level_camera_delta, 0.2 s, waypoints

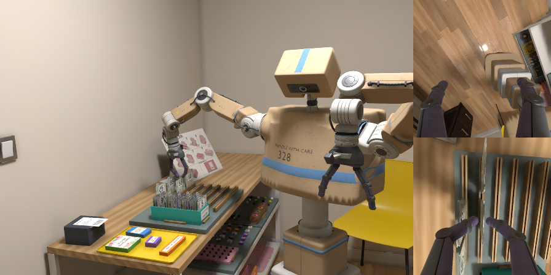R -159 528 1891, 13 98 13, 92 -7 -38, 13, tips 0 -15 146, 0 15 146. L 358 363 997, 0 100 0, -64 0 77, 126, tips 0 75 146, 0 -74 147. Base. Camera 659, -1 18 98, 100 5 0

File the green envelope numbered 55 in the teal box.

R500500500499500500491t500505500i500496500 L500500500500500500500 B500500500
